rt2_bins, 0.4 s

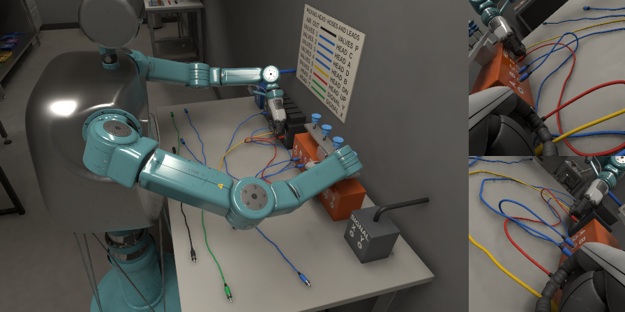R 590 -172 37, 0 3 -100, 7 100 3, 0, tips 19 38 106, 19 52 108, 7 45 63. L 588 154 37, -5 -1 -100, -12 99 0, 0, tips 19 -38 107, 19 -52 109, 7 -45 63. Base. Camera 182 -824 716, 20 78 -60, 97 -24 0

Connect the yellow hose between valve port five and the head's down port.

0 115 128 130 128 128 128 255 127 117 134 125 142 133 128 127 134 115 128 129 128 128 128 253 127 139 133 125 114 134 128 129 136 128 128 128
